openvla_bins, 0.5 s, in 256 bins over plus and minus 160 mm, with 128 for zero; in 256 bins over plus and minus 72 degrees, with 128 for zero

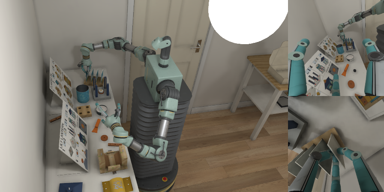R -502 -211 2309, -9 75 65, -44 -62 65, 1, tips 0 -7 147, 9 6 147, -7 3 146. L -229 89 1596, -43 -56 71, 89 -39 23, 142, tips 0 82 147, 71 -41 147, -71 -41 147. Base. Camera 1491, 9 -76 -65

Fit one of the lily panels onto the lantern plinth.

132 97 99 127 131 131 2 128 132 126 124 125 125 132 126 125 128 128 128 128 128 128 255 128 128 128 128 128 128 128 128 128 128 128 128
